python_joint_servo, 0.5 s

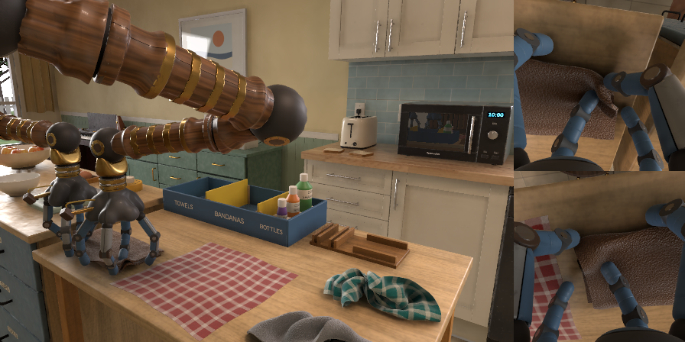R joints 23 73 -114 127 61 -82 71, 388 26 22, 1 0 -100, 78 62 1, 43, tips 0 -47 179, 85 0 179, 0 16 178, -69 0 179. L joints 72 71 -123 140 53 -85 38, 385 239 22, 0 0 -100, -80 61 0, 16, tips 0 21 176, 85 0 179, 0 -14 178, -59 1 179. Torso joints 413. Base. Camera -69 -758 437, 77 60 -23, 62 -79 0
right.servo_j([0.399, 1.278, -1.998, 2.212, 1.068, -1.424, 1.240])
right.gripper.move(0.043)
right.move_thumb(0.000, -0.047, 0.179)
right.move_index(0.085, 0.000, 0.179)
right.move_middle(0.000, 0.016, 0.178)
right.move_ring(-0.069, 0.000, 0.179)
left.servo_j([1.253, 1.241, -2.140, 2.439, 0.922, -1.489, 0.660])
left.gripper.move(0.016)
left.move_thumb(0.000, 0.021, 0.176)
left.move_index(0.085, 0.000, 0.179)
left.move_middle(0.000, -0.014, 0.178)
left.move_ring(-0.059, 0.001, 0.179)
torso.move(0.413)
base.move(0.000, 0.000, 0.000)

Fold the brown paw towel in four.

right.servo_j([0.398, 1.277, -1.998, 2.210, 1.070, -1.424, 1.239])
right.gripper.move(0.045)
right.move_middle(0.000, 0.017, 0.179)
right.move_ring(-0.070, 0.000, 0.179)
left.servo_j([1.252, 1.240, -2.140, 2.438, 0.922, -1.488, 0.660])
left.gripper.move(0.044)
left.move_thumb(0.000, 0.047, 0.179)
left.move_middle(0.000, -0.018, 0.179)
